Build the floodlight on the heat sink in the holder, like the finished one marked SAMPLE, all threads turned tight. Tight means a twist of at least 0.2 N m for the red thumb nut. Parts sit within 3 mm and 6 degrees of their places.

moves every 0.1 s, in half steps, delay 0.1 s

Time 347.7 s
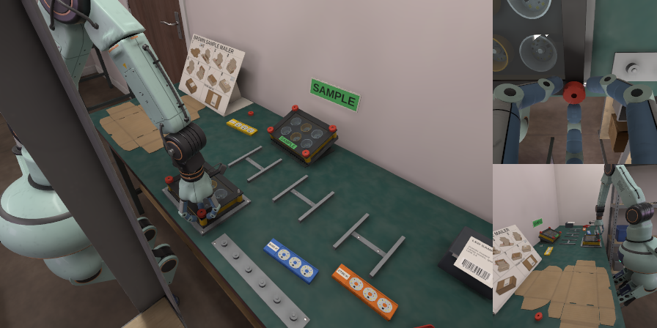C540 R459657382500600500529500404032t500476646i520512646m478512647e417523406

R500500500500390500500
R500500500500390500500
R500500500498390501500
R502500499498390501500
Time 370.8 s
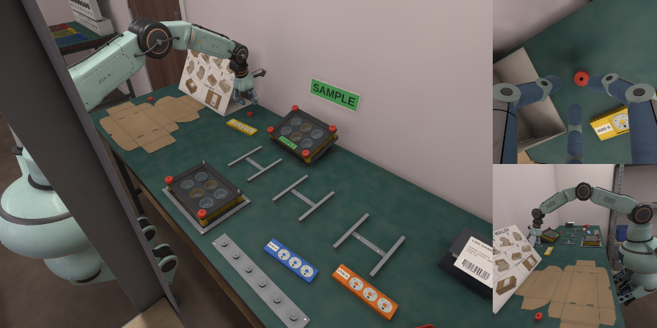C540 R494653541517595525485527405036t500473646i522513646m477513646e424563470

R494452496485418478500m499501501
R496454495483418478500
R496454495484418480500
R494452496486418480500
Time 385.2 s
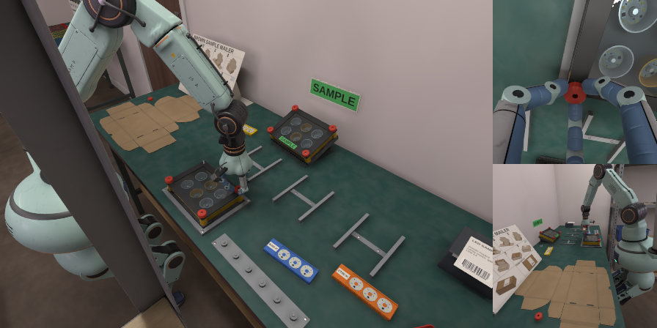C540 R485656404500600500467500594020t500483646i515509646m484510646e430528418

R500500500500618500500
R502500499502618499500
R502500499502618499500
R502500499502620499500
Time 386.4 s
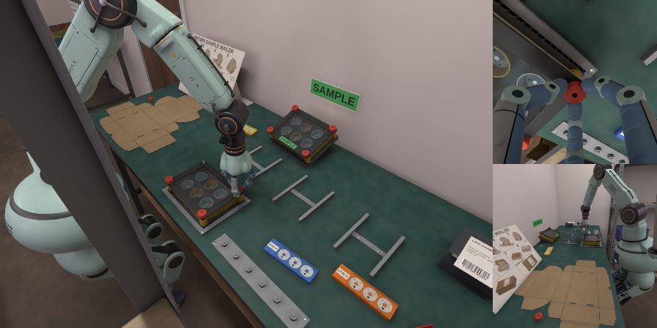C540 R486656405500600500572500430020t500482646i516508646m484509646e430528418

R501502497502618499500
R501502497501618497500
R499500498500618500500
R499500498500618500500
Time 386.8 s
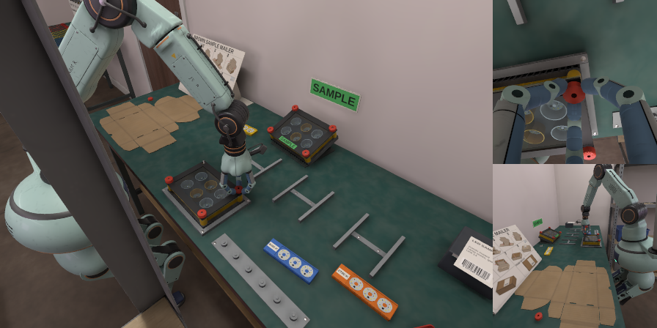C540 R486656405500600500490500400020t500482646i515508646m484509646e430528418

R501502497500618500500
R499500498500618500500
R499500498500618500500t500509496i487495494m511493495
R500502500500618500500t500503498i496498498m504498498
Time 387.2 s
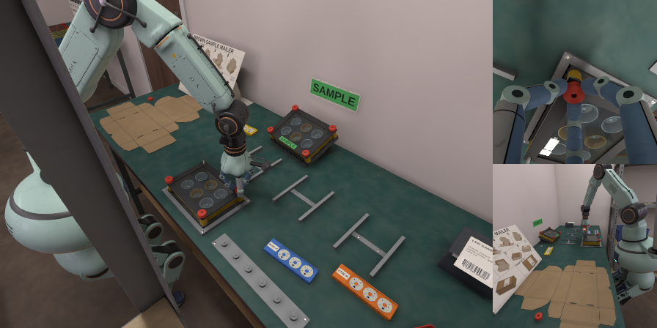C540 R486656404500600500411500455020t500482646i515508646m483509646e430528418

R500502500500602500500t500499500i501500500m499500500
R500502500500522500500t500496500i503501500m498501500
R500500500500436500500t500495500i504502500m496502500
R500500500500398500500
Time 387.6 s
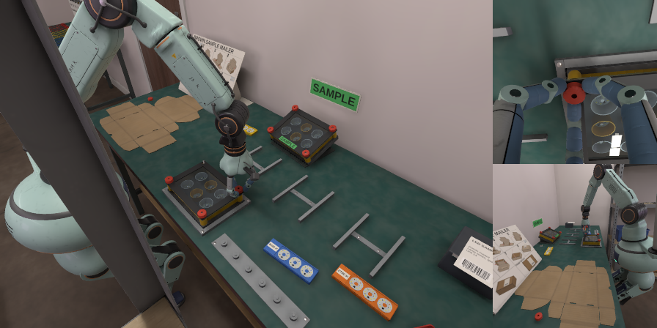C540 R486656404500600500404500472026t500478646i518509646m480510646e430528418

R500500500500390500500
R500500500500388500500i502502500m500501500
R500500500500390500500t500499500
R500500500500390500500m500501500
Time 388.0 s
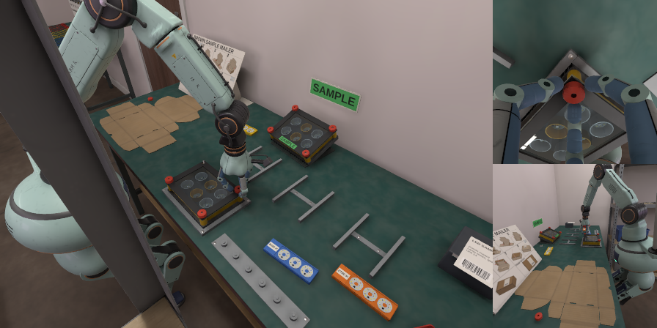C540 R486656404500600500447500415031t500476646i520511646m479512646e430528418

R500500500498390501500i501501500
R500500500497390499500
R500500500500390500500
R500500500500390500500
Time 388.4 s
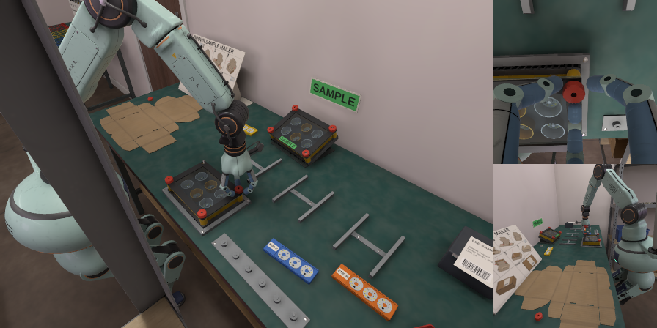C540 R486656404500600500528499404033t500476646i521512646m479512646e430528418

R500500500500390500500
R500500500500388500500
R500500500498390501500
R500500500498390501500
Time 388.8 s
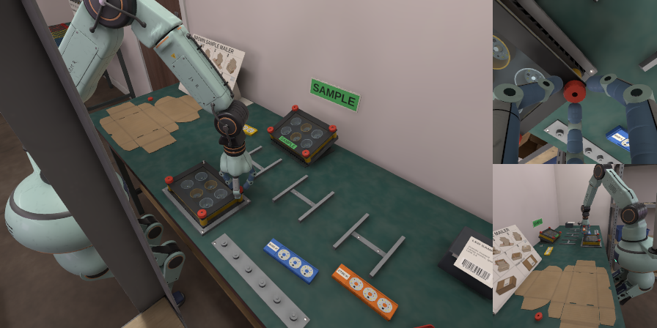C540 R486656404500600500590500456033t500476646i521512646m479512646e430528418

R500500500498390501500
R500500500500390500500
R500500500501390502500
R500500500498390501500
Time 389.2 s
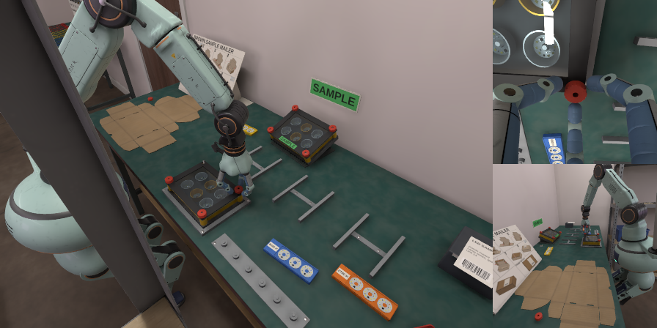C540 R486656405500600500593500537033t500476646i521512646m479512646e430528418

R500500500498390501500
R500500500498390501500
R500500500500392500500
R500500500500390500500
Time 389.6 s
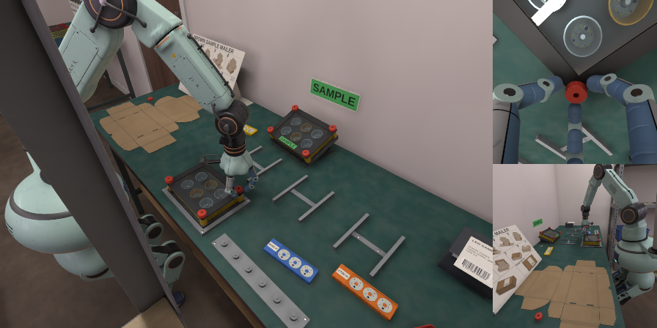C540 R486656404500600500534500594033t500476646i521512646m479512646e430528418

R500500500498390501500
R500500500498390501500
R500500500500390500500t500504500i496498500m504498500
R500500500500390500500
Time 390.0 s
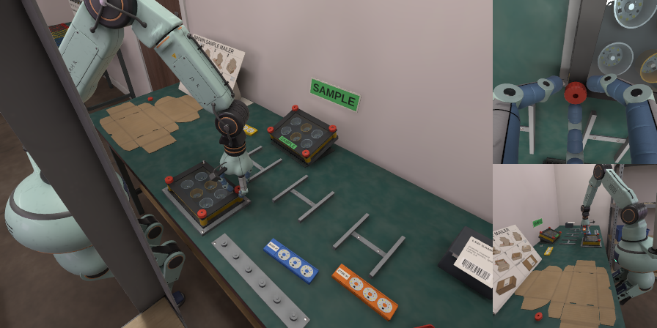C540 R486656404500600500453500588033t500476646i521512646m479512646e430528418

R500500500500398500500t500504500i496498500m504498500
R500500500500436500500t500504500i496498500m504497500
Rt500504500i496498500m504497500
Rt500504500i496498500m500500499
